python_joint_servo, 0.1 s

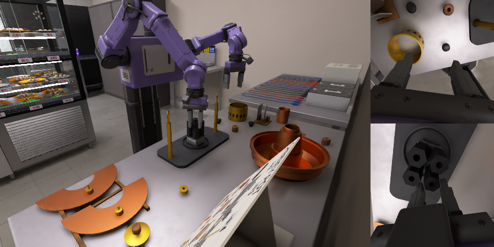R joints 137 -11 16 95 8 -48 -91, 510 -94 123, 0 0 -100, 81 58 0, 30. L joints 131 59 52 118 78 95 3, 440 244 218, 0 0 -100, -32 -95 0, 68. Torso joints 725. Base. Camera 1035 -588 455, -70 58 -41, 65 76 -2
right.servo_j([2.383, -0.198, 0.271, 1.653, 0.140, -0.829, -1.585])
right.gripper.move(0.030)
left.servo_j([2.288, 1.036, 0.908, 2.067, 1.364, 1.666, 0.059])
left.gripper.move(0.068)
torso.move(0.725)
base.move(0.000, 0.000, 0.000)

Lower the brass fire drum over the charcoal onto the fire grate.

right.servo_j([2.518, -0.151, 0.264, 1.721, 0.186, -0.914, -1.512])
left.servo_j([2.287, 1.146, 0.836, 2.095, 1.285, 1.648, 0.111])
